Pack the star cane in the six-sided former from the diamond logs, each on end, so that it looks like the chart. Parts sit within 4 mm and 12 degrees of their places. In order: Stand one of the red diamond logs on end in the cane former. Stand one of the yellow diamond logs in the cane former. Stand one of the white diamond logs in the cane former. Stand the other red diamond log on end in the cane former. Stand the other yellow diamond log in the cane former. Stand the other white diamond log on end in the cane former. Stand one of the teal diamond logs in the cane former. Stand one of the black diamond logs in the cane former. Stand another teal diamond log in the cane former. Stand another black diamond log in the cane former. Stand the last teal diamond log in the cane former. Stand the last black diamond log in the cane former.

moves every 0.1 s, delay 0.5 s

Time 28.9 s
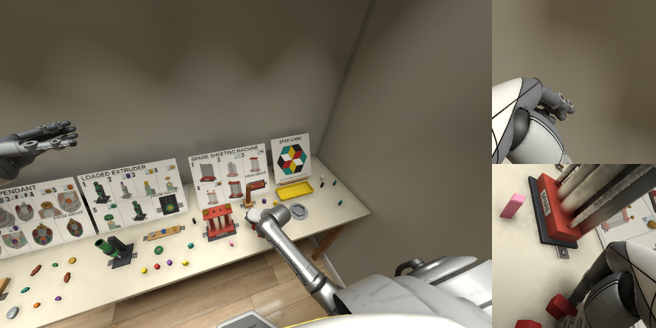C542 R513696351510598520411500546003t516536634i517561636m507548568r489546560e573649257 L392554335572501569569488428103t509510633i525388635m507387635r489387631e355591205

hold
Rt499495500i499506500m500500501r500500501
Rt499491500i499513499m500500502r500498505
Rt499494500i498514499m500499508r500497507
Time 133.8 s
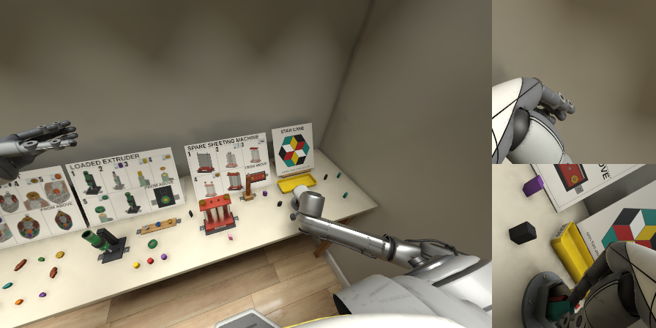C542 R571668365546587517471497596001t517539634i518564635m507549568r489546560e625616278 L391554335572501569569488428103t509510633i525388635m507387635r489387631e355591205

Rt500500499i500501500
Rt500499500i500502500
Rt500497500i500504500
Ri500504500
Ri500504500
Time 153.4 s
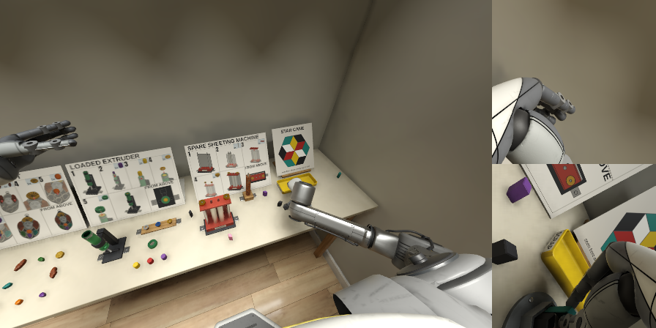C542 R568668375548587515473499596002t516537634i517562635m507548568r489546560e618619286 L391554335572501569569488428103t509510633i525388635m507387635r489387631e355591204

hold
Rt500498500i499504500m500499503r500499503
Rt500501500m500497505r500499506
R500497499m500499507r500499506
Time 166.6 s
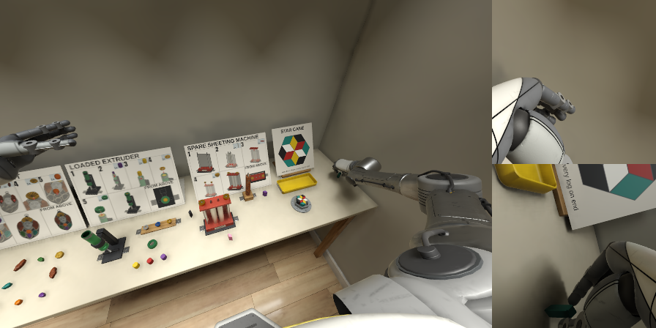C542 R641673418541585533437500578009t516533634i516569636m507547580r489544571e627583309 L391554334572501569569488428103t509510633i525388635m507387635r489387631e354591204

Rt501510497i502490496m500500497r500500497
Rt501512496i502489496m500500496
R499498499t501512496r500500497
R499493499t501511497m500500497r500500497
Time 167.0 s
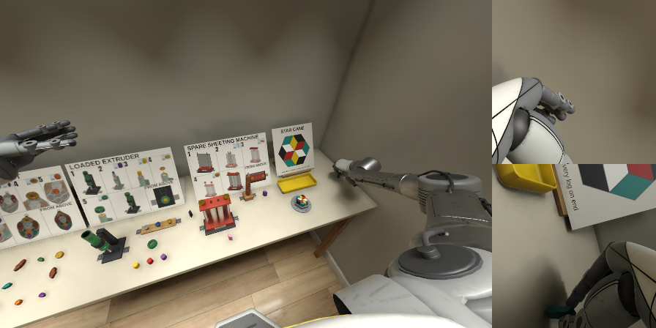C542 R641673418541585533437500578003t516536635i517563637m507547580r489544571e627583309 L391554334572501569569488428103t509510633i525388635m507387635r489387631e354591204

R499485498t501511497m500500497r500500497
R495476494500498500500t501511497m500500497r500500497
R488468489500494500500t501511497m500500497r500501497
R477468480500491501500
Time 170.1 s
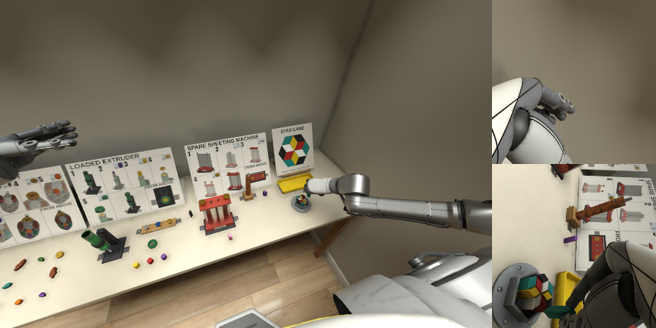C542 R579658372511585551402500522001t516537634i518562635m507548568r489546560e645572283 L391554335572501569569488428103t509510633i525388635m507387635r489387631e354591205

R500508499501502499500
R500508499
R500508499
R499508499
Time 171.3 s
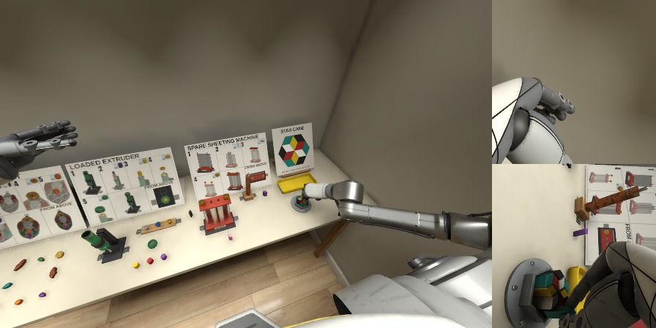C542 R578667373515584552403501526001t516537634i518562635m507548568r489546560e643583280 L391554335572501569569488428103t509510633i525388635m507387635r489387631e354591205

hold
hold
hold
Rt501505498i501494498
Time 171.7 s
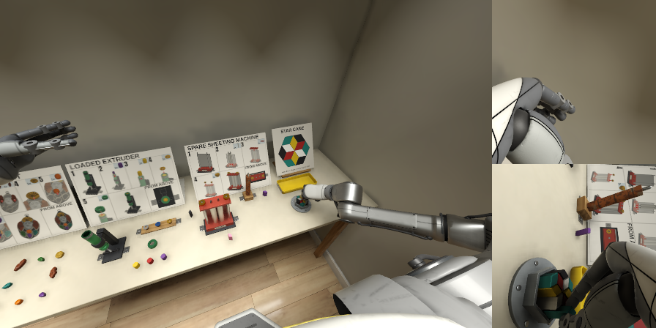C542 R578668373515584552403501526001t516537634i517562635m507548568r489546560e643585280 L391554335572501569569488428103t509510633i525388635m507387635r489387631e354591205

Rt500499500i500499500
Ri500501500
hold
Rt500500499i500502500
hold
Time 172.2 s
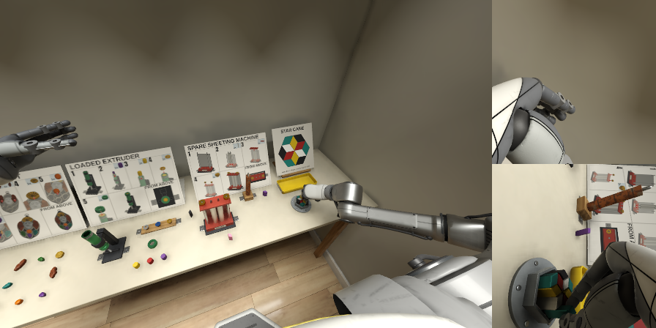C542 R578668373515584552403501526001t517538634i517562636m507549567r489547560e643585280 L391554335572501569569488428103t509510633i525388635m507387635r489387631e354591205

Rt499496500i499505500
Ri499506500
Rt499498500i499506500
Rt500501500
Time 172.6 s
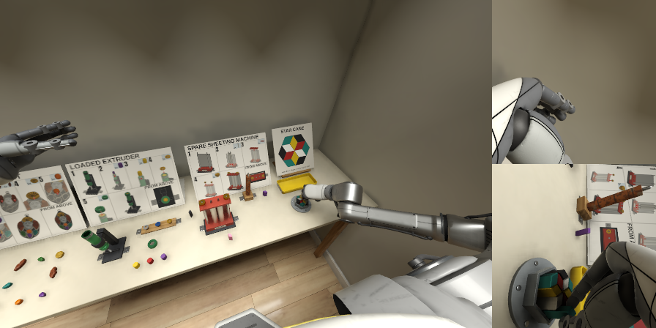C542 R578668373515584552403501526004t516536634i517563636m507549567r489547560e643585280 L391554335572501569569488428103t509510633i525388635m507387635r489387631e354591205

R500497499
R500493499
R500488499m500499503r500499503
R499483498i500499500m500499504r500499506
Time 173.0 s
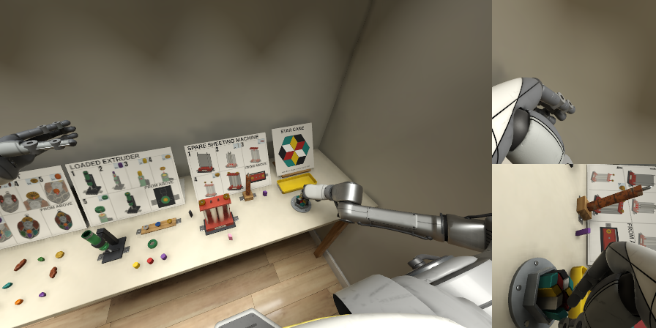C542 R578668373515584552403501526009t516533634i517567635m507549567r489547560e643585280 L391554335572501569569488428103t509510633i525388635m507387635r489387631e354591205

R495475498t500499501i500498500m500499508r500499506
R487466499500501500500m500500506r500499505
R477461500500502500500r500498504
R468461502501503500500m499500502r500498504
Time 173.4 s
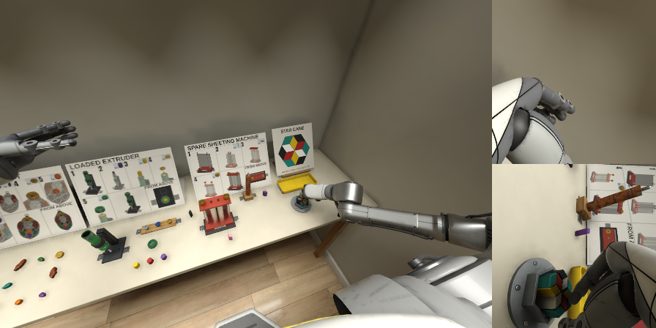C542 R578667372515584552404501526010t516534634i516570636m507549567r489547560e643584280 L391554335572501569569488428103t509510633i525388635m507387635r489387631e354591205

R462463503501503500500m499500502
R459465503500503500500m500500502
R456468503500503500500m500500502
R455471503501503501500m500500502
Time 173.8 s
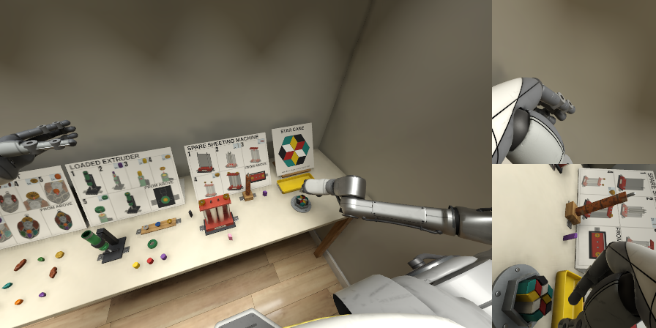C542 R576657372515584552404501527009t516533635i516569636m507547575r489545567e644577281 L391554335572501569569488428103t509510633i525388635m507387635r489387631e354591205

R454473502501503501500m500500502
R453475501500503500500m500500502
R451476501500503500500
R451478501501503500500
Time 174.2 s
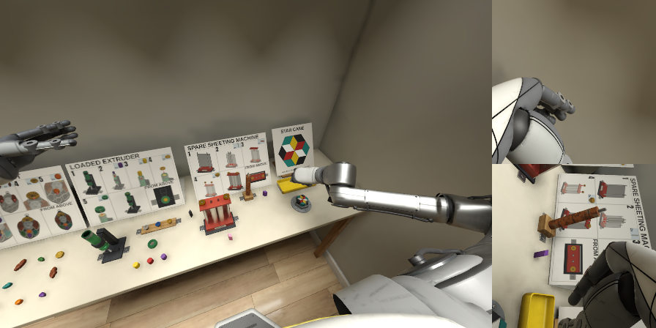C542 R561641374518584552405501531009t516533635i516569636m507547577r489543571e642577288 L391554335572501569569488428103t509510633i525388635m507387635r489387631e354591205

R450479500501503500500
R450480500501503500500
R450483499500503500500
R449485498500503500500
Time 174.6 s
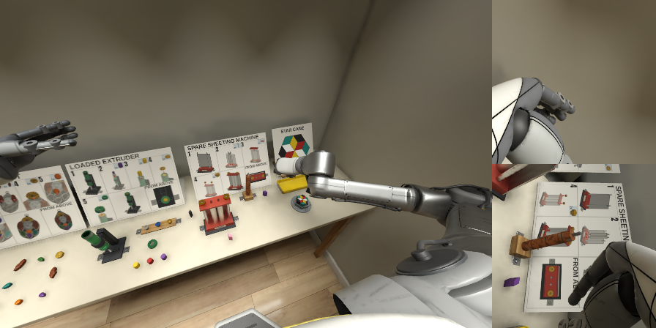C542 R541630375520584551407501536009t516533635i516569636m507547580r489543571e632585301 L391554335572501569569488428103t509510633i525388635m507387635r489387631e354591205

R448487496501503500500
R448489496501503500500
R448492495501503500500
R448494493501503500500
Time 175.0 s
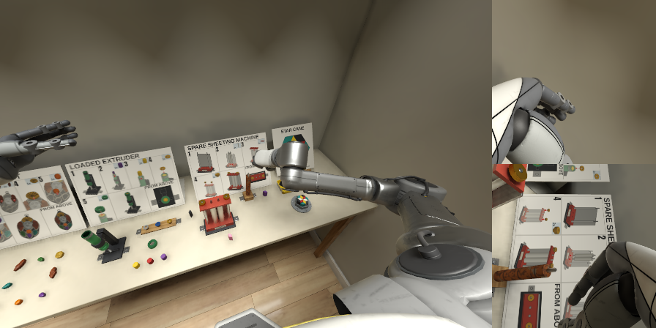C542 R520621376523583551409500540009t516533635i516569636m507547580r489543571e614594317 L392554335572501569569488428103t509510633i525388635m507387635r489387631e355591204

R448497492501503500500
R449500491501503501500
R449503490501503501500e447501505
R450508488501502500500
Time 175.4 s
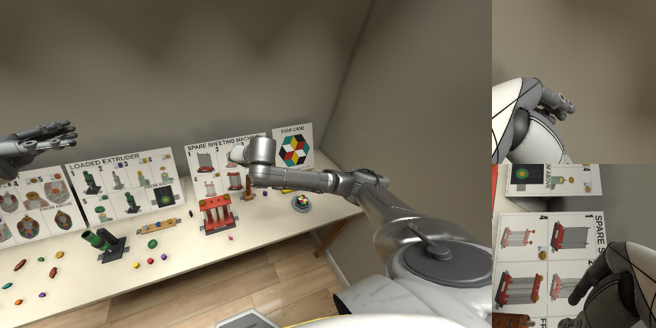C542 R497616375526583550411501545009t516533635i516569636m507547580r489543571e590599329 L392554334572501569569488428103t509510633i525388635m507387635r489387631e355591204

R453513487501502500500
R455518485500502501500
R458524484500502501500
R462530484501502501500
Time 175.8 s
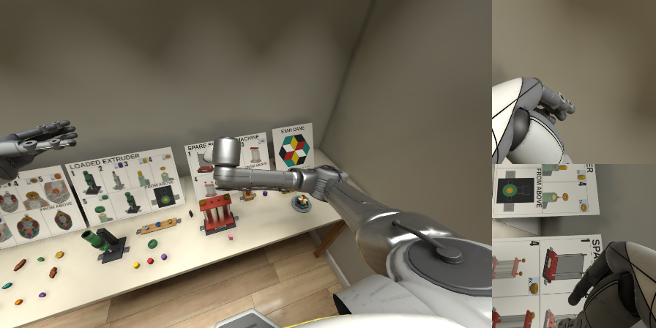C542 R475615372528582549413500549009t516533635i516569636m507547580r489543571e565601335 L392554334572501569569488428103t509510633i525388635m507387635r489387631e355591204

R468536483
R474541483e479513484
R481546484e485514484
R487550486
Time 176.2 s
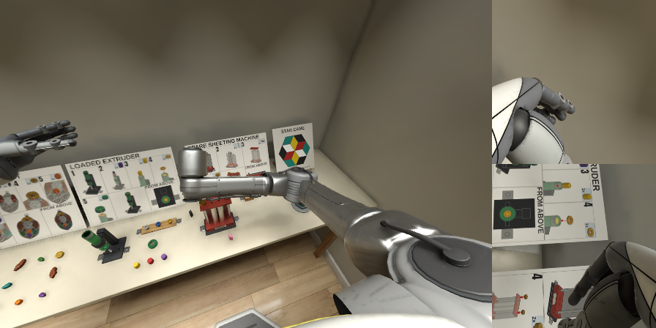C542 R453620367531582548415501553009t516533635i516569636m507547580r489543571e544603333 L392554334572501569569488428103t509510633i525388635m507387635r489387631e355591204

R494551488
R499550489
R502546491
R505537494e503511490
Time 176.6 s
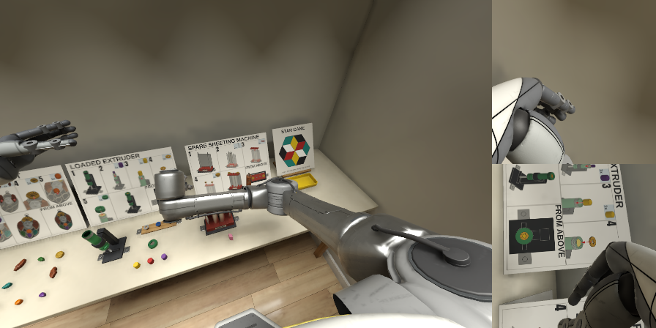C542 R439635360532582548416500555009t516533635i516569636m507547580r489543571e530608327 L392554334572501569569488428103t509510633i525388635m507387635r489387631e356591205

R505525496e503506495
R503511499
hold
hold
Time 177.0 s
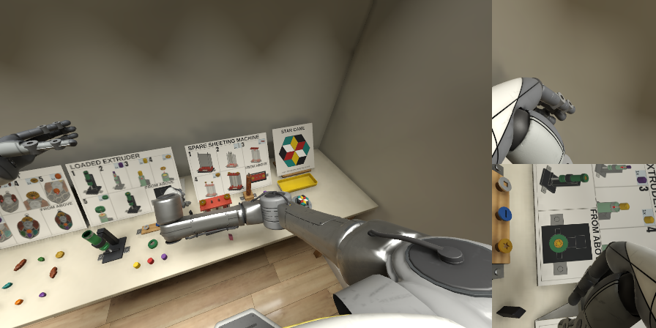C542 R434657355532582548416500555009t516533635i516569636m507547580r489543571e527616319 L392554334572501569569488428103t509510633i525388635m507387635r489387631e356591205

hold
hold
hold
R503499500
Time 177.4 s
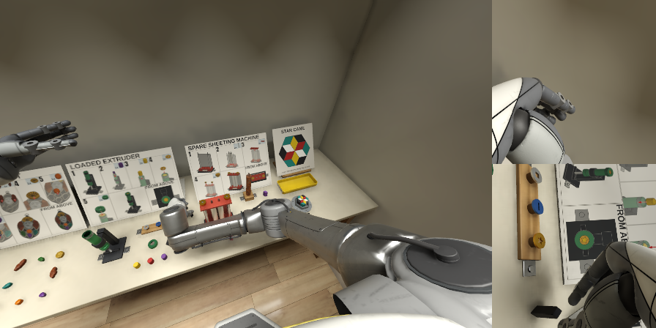C542 R435668353531582548416500554009t516533635i516569636m507547580r489543571e528619316 L392554334572501569569488428103t509510633i525388635m507387635r489387631e355591205

hold
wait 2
R502502500t500498500i500502500
R502506500500501500500
R501508500i500501500
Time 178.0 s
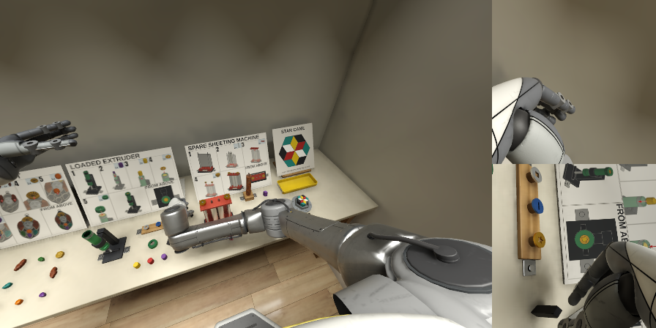C542 R435668353531582548416500554009t516533635i516569636m507547580r489543571e529619316 L392554334572501569569488428103t509510633i525388635m507387635r489387631e355591205

R501508499
R501507499
R501506499500500500500
hold
hold
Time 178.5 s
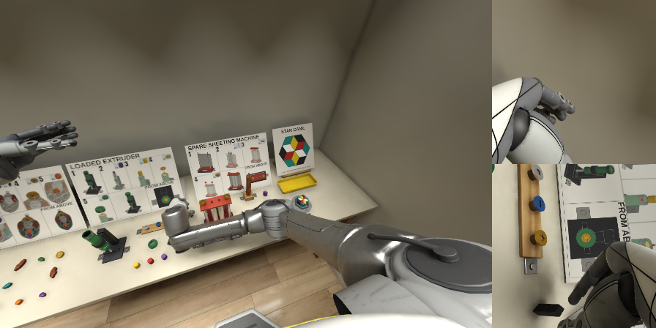C542 R435669354531582548416500555011t515531635i516570636m507547580r489543571e529620315 L392554334572501569569488428103t509510633i525388635m507387635r489387631e355591205

R501499500
hold
Rt501504500i500498500
Rt501507500i500495500
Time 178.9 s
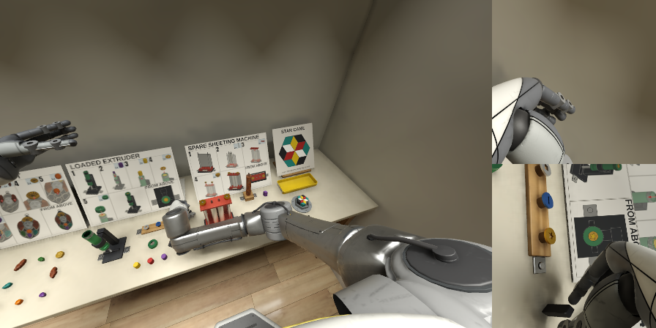C542 R435673354532582548417500555012t515531635i516570636m507547580r489543571e528621314 L392554334572501569569488428103t509510633i525388635m507387635r489387631e355591205

Ri500495500
Rt501506500i501494500
Rt501505500i501494500
Rt500503499i500497499
Rt501507497i501493497m500500498r500501498
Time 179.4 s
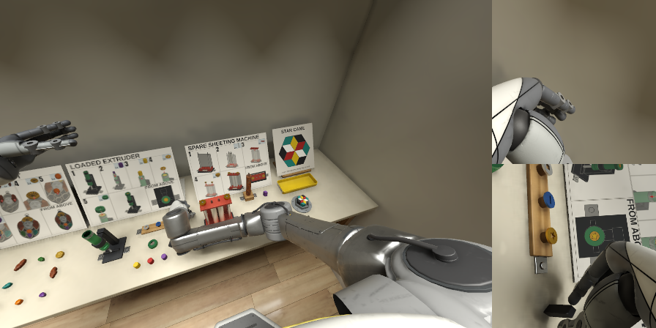C542 R435673354532582548417500555009t516533635i517569636m507547580r489543571e528621314 L392554334572501569569488428103t509510633i525388635m507387635r489387631e355591205

Rt501511496i502489496m500500496r500500497
R502498499t501512496i502489496r500500497
R502493499t501511496i502488496m500500497r500500497
R502486498t501511496m500500497r500500497
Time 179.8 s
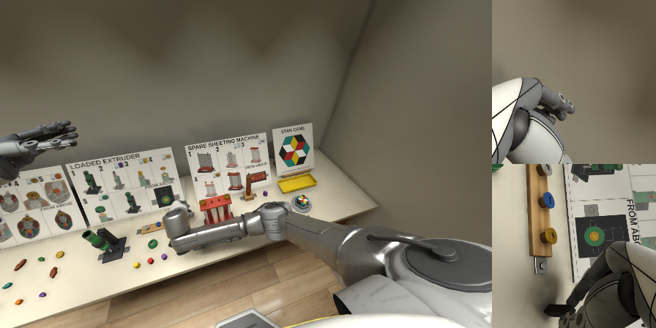C542 R435673354532582548417500555002t516538635i517564637m507547580r489543571e528621314 L392554334572501569569488428103t509510633i525388635m507387635r489387631e355591205

R504481489t501511497m500500497r500500497
R508479477t501511497m500500497r500501497
R513479465t501511497m500500497r500501497e508505498
R517480457e509508495
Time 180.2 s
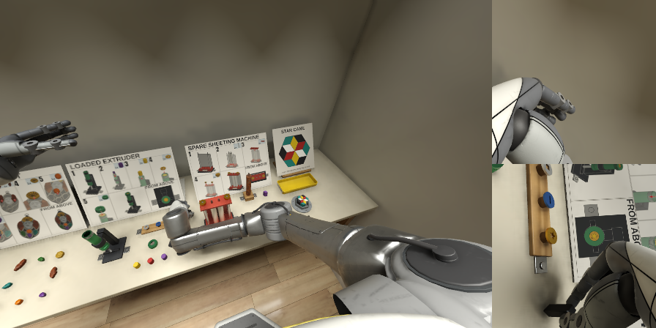C542 R435673354532582548417500555000t517539634i517564635m507547577r489543568e528621314 L392554334572501569569488428103t509510633i525388635m507387635r489387631e356591205

R521482454t501511496m500500497r500501497e509511492
R524483454t501511496m500500497e509512490
R529486457t501511497r500501498e512512490
R535488462t501511497m500501498r500501499e517511490
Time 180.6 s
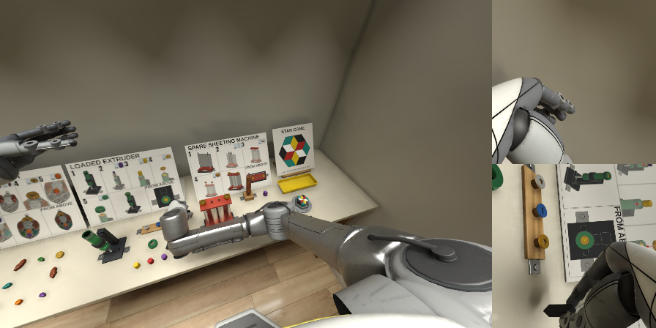C542 R437665347531582548416499555000t517539634i517564635m507547573r489544564e530621314 L392554334572501569569488428103t509510633i525388635m507387635r489387631e356591204

R542491471e526510493
R549493481e534508497
R552496492e541504501
R553498502e547499503
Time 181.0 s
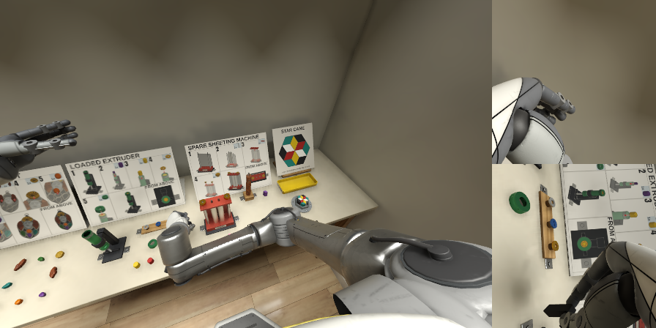C542 R446657328530582548416499555000t517539634i517564635m507547569r489545561e536625312 L392554335572501569569488428103t509510633i525388635m507387635r489387631e355591205

R554499509e551495504
R553499513e553490505
R551499516e554486505
R551498519500502499500e554482503
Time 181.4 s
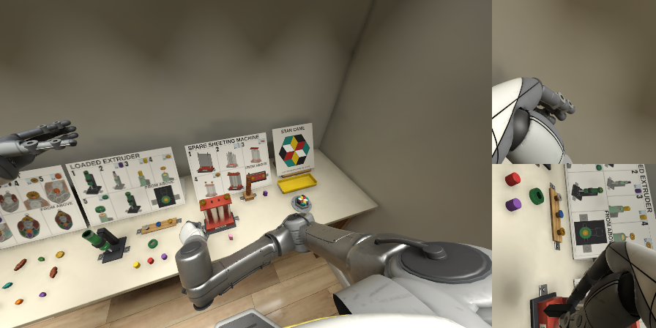C542 R464654318530582548416499555001t517539634i517564635m507548568r489546560e548630309 L392554335572501569569488428103t509510633i525388635m507387635r489387631e355591205

R550498520500504499500e551481500
R549498521500506500500e547480497
R548499522500509500500e544480495
R548498523500510499500e540479494
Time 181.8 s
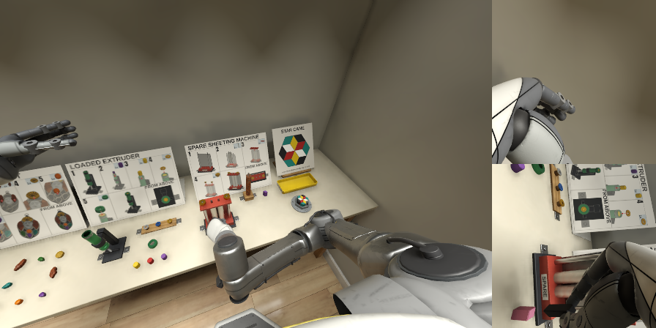C542 R486653322531582548416499555001t517539634i517564635m507548568r489546560e570628311 L392554335572501569569488428103t509510633i525388635m507387635r489387631e355591205

R547498523501511499500e537479493
R546497523501512500500e534479493
R547497524500513500500e531478492
R547497524500514500500e528478492
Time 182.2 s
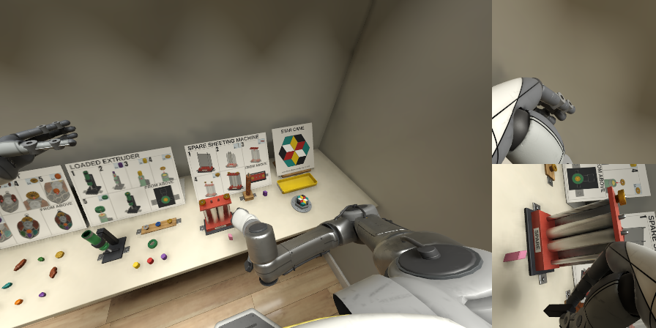C542 R507653331534582545420500560001t517539634i517564635m507548568r489546560e593620311 L391554335572501569569488428103t509510633i525388635m507387635r489387631e355591205

R547498524501515500500e525478492
R546499525501515499500e522480493
R546499525501516499500e519481494
R546499525501516500500e516482494
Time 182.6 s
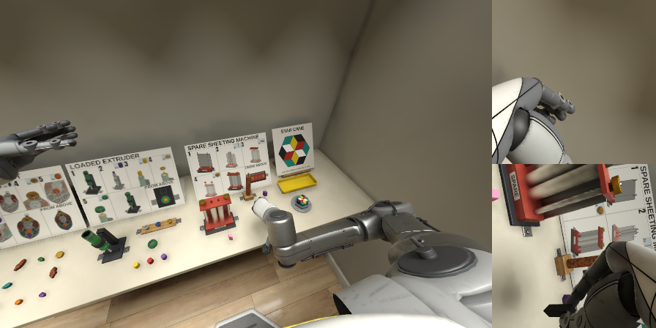C542 R527652341541582539431500573001t517539634i517564635m507548568r489546560e609611308 L391554335572501569569488428103t509510633i525388635m507387635r489387631e355591205

R546500525500517500500e514483495
R545502524500518500500e511486497
R542505522501517499500
R537508520501516499500
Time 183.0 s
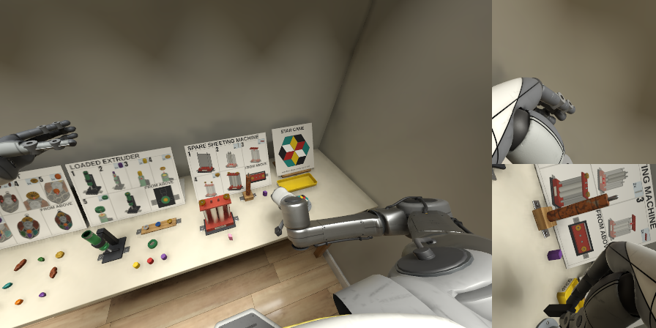C542 R547652352549582529449500586001t517539634i517564635m507548568r489546560e621601304 L391554335572501569569488428103t509510633i525388635m507387635r489387631e355591205

R526512514500513500500
R515515507500509500500
R506511502
R501503500501501499500
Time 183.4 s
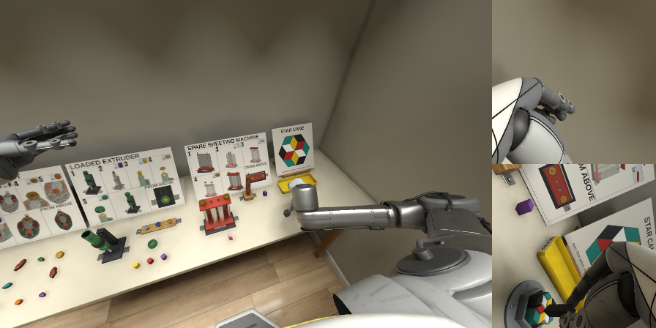C542 R567652362555582515473500596001t517539634i517564635m507548568r489546560e628593301 L391554335572501569569488428103t509510633i525388635m507387635r489387631e354591205

hold
hold
hold
hold
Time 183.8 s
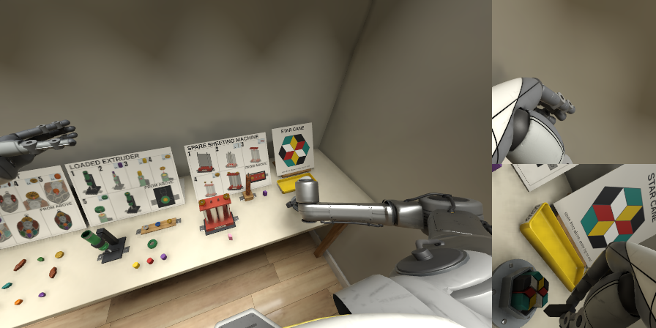C542 R577658367557582505490501599001t517539634i517564635m507548568r489546560e628594300 L391553335572501569569488428103t509510633i525388635m507387635r489387631e354591204

R500500499
hold
hold
R500499499
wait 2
R501503498502498501500
